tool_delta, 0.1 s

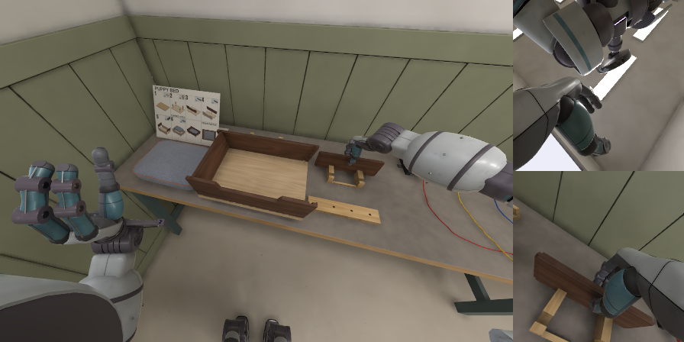R 460 605 588, 0 100 0, 24 0 97, 25, tips 22 35 153, 33 81 154, 9 80 155. L -264 194 172, 14 -84 53, -22 49 84, 69, tips 21 -13 153, 34 -103 154, 9 -103 154. Base. Head 5 50. Camera 1526, 0 77 64, 100 0 0

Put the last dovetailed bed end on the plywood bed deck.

R500500499500500500493t499504500i500496500m500494500 L500500500500500500499t500499500i500500500m500500500 B500500500 E500500
